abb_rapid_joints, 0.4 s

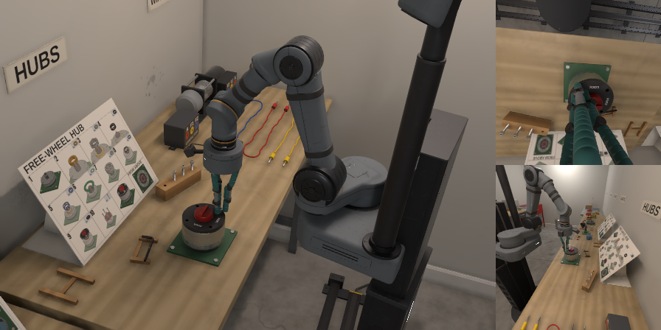R joints -68 64 11 132 -11 43 116, 377 162 111, 0 0 -100, -84 54 0, 12. Torso joints 778. Base. Camera -206 1168 1013, 38 -75 -55, -87 -49 7
MoveAbsJ [-67.5,63.6,10.8,132.1,-11.4,42.8,115.7], vmax, fine, tool0;
g_MoveTo 11.7;
Set_torso [778.4];
Set_base [0.0,0.0,0.0];

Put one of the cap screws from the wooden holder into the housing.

MoveAbsJ [-68.3,64.4,10.9,131.9,-11.5,42.9,122.4], vmax, fine, tool0;
g_MoveTo 6.9;
Set_base [0.0,0.1,0.0];
